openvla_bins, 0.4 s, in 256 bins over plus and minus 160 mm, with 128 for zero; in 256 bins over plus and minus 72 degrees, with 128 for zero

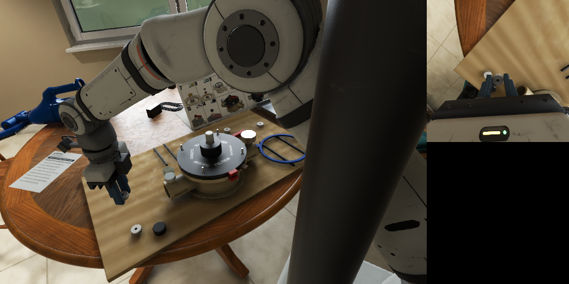R -220 126 595, 10 82 57, 11 -58 81, 26. Base. Camera 529, -10 -81 -57

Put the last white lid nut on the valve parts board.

113 184 138 130 147 142 32 128 128 128
